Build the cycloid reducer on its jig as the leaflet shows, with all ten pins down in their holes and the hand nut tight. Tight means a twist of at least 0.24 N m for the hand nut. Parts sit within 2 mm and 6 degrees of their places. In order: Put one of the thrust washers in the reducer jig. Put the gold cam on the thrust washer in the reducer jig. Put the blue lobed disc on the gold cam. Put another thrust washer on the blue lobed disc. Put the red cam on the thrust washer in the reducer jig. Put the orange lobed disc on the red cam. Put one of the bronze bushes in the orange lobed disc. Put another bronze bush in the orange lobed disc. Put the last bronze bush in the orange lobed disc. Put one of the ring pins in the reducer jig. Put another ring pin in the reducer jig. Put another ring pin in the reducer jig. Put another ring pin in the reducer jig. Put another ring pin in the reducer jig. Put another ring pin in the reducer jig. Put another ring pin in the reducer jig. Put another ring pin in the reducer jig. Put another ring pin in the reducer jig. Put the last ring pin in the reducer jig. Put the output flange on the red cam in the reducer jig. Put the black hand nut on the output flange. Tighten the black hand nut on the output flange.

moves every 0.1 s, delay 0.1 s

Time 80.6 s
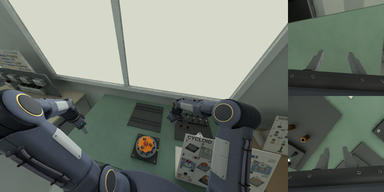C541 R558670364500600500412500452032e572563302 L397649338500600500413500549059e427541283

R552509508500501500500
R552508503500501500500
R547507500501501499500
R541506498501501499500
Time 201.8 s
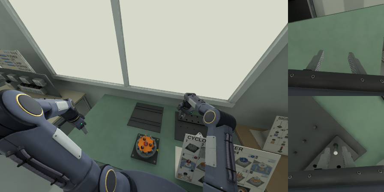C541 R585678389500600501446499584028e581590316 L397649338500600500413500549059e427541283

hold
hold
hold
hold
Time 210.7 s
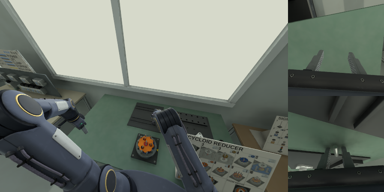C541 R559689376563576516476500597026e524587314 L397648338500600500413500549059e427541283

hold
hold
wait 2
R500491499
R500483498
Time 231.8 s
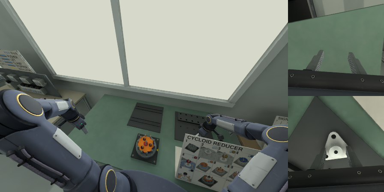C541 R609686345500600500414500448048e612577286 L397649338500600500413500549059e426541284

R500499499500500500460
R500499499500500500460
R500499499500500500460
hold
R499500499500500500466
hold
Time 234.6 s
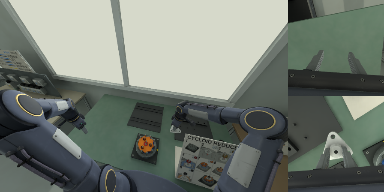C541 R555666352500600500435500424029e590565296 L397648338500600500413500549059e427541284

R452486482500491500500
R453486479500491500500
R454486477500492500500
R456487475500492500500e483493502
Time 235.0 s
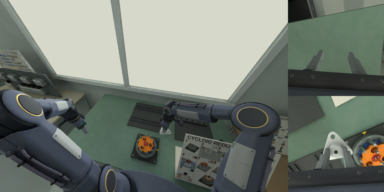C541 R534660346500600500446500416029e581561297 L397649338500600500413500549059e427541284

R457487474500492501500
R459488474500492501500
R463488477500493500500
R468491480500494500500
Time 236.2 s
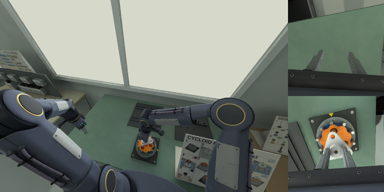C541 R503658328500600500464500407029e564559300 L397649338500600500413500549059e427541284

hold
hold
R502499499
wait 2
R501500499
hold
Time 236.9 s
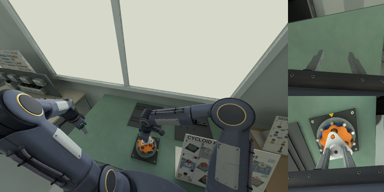C541 R503658328500600500464500407029e564559300 L397649338500600500413500549059e427541284

hold
R501502499
R500506498
R500508498
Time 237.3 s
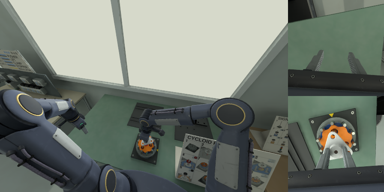C541 R503659328500600500464500407029e564559300 L397649338500600500413500549059e427541284

R501507499
R501510499
R501513499
R500511499
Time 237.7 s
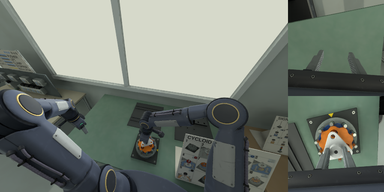C541 R503665328500600500464500407029e563561303 L397649338500600500413500549059e427541284

R500509499
R500508499
R501508499
R501506499
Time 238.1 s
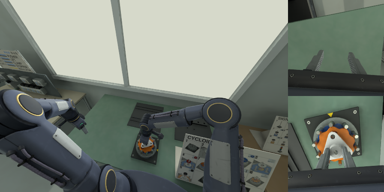C541 R503668328500600500464500407029e562563304 L397649338500600500413500549059e427541284

R501505499
hold
hold
R501501499500500500511
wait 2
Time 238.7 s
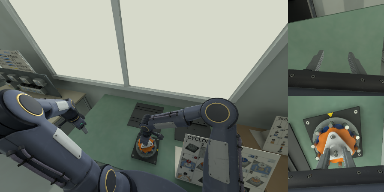C541 R503670328500600500464500407029e561563305 L397649338500600500413500549059e427541284

hold
hold
hold
R500498498
R500492499
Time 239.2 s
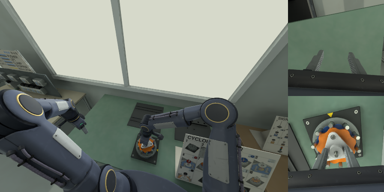C541 R503670328500600500464500407040e561564305 L397649338500600500413500549059e427541284

R501485499
R502479500
R505476501500501500508e511493491
R512483505
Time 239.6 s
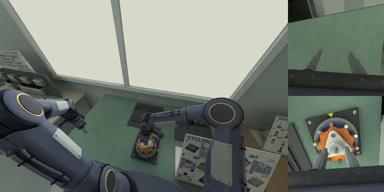C541 R503665328500600500464500407040e563561303 L397649338500600500413500549059e427541284

R520491510500502500500
R527498514500503500500
R534503518500503500500
R539505521500503500500
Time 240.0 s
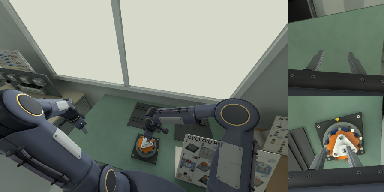C541 R511660332500600500461500408048e569560300 L397649338500600500413500549059e427541284

R543505523500504500500
R547506524500504500500
R548506523500504500500
R548506521501504500500
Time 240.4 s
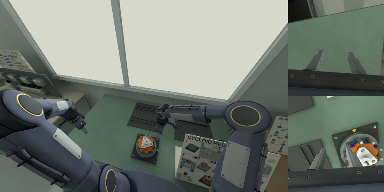C541 R529662342499600500456499410048e579562299 L397649338500600500413500549059e427541284

R549506518501504500500
R550506514500504500500e524509494
R552506511500505499500e524509493
R552506506501504499500
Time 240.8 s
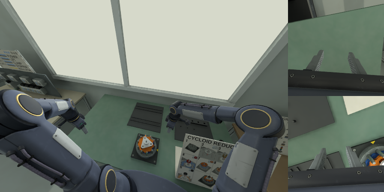C541 R550665351499600500451499413048e589566297 L397649338500600500413500549059e427541284

R553506502501504500500
R552506498500504500500
R553505495500505500500
R552505492500505500500
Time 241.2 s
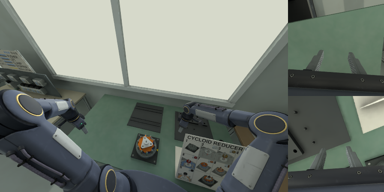C541 R572668353500600500446500416048e599568291 L397649338500600500413500549059e427541284

R551506489500504500500
R552506487500504499500
R551505487500504499500
R550505488500504500500e518508484
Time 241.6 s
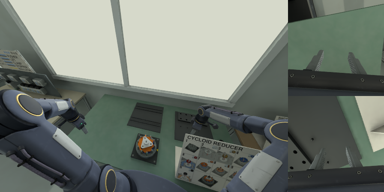C541 R595671349500600500440500420048e606569284 L397649338500600500413500549059e427541284

R551506488500504500500
R551506487500504500500
R550505487500504500500
R550506487500504500500
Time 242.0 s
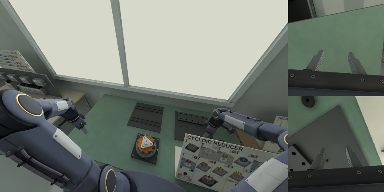C541 R617673344500600500435499424048e613572278 L397648338500600500413500549059e426541284

R549506488501504499500
R544505490501503499500
R537505491500503500500
R528509492
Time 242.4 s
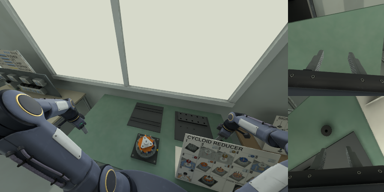C541 R638676339500600500431500427048e619577274 L397648338500600500413500549059e426541284

R520513494500502499500
R512515496
R505513498
R501507499
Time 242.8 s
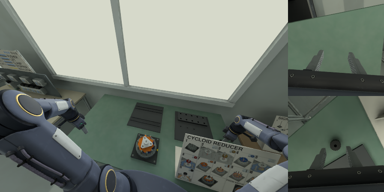C541 R647681337500600500429500429048e622582274 L397648338500600500413500549059e426541284

hold
hold
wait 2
R499499500
R498499500
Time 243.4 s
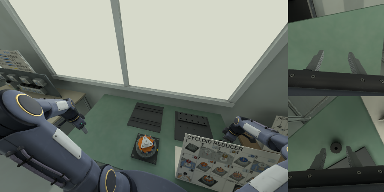C541 R647683337500600500429500429048e622583274 L397648338500600500413500549059e426541284

hold
hold
hold
R500504499
R500508499
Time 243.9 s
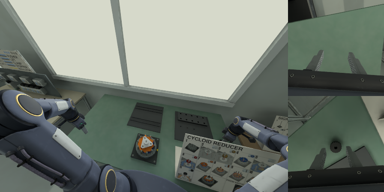C541 R647683337500600500429500429048e622583275 L397648338500600500413500549059e426541284

R500511499
R500511499
R500510499500499500500e505510500
R500509499e504509500
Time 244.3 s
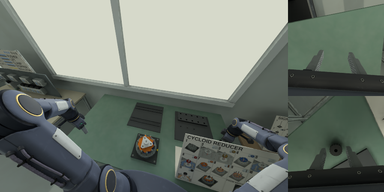C541 R647688337500600500429500429048e623586276 L397648338500600500413500549059e426541284

hold
R499501500
hold
R499499499500500500460
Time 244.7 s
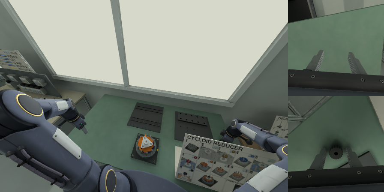C541 R647690337500600500430500429048e624588276 L397648338500600500413500549059e426541284

R500499499500500500460
R500499499501500500460
hold
R499499499500500500460
R499499499500500500469
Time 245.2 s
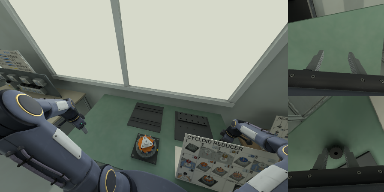C541 R647690337500600501430500429031e624588275 L397648338500600500413500549059e426541284

hold
hold
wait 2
R499492500
R497485500
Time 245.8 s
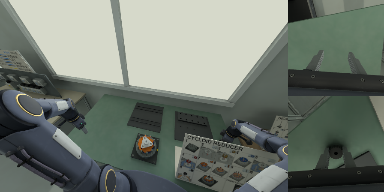C541 R647690337500600500430500429030e624588275 L397648338500600500413500549059e426541284

R490481502500498500500
R481483503500496500500
R472487505500495500500
R465490507499493500500
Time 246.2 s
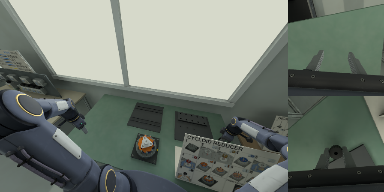C541 R643684338500600501432501427030e622583275 L397648338500600500413500549059e426541284

R456490510500491500500
R451490510500490501500
R448489511500490501500
R448489511500490500500
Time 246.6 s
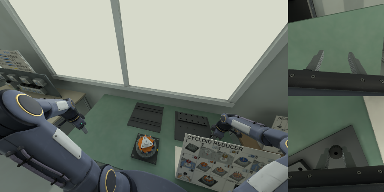C541 R625680342500600500442500419030e617577277 L397648338500600500413500549059e426541284

R449489511500490500500e487492512
R449489510500490500500e488494512
R448490511500490500500
R448489511500489500500
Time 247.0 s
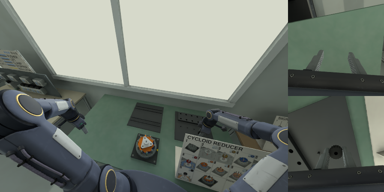C541 R603675347500600500454500411030e611572282 L397649338500600500413500549059e426541284

R448489511500489501500
R448489510500490501500
R448489507500490500500
R448489504500489500500
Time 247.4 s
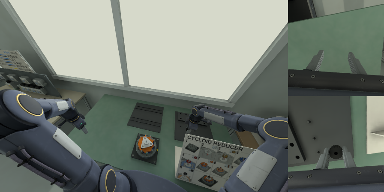C541 R580671352500600500469500405030e603570289 L397649338500600500413500549059e427541284

R448489500500489500500
R447489496500489501500e482497512
R449488492500489501500e482497510
R449488489500489500500e481495509
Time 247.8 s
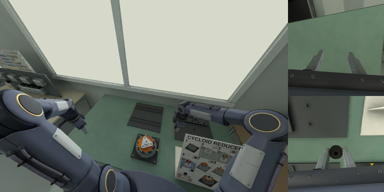C541 R558666352500600500485500401030e595568295 L397649338500600500413500549059e427541284

R450489484501489500500e480494508
R451489481500489500500
R453489477500490500500
R455489475500490501500
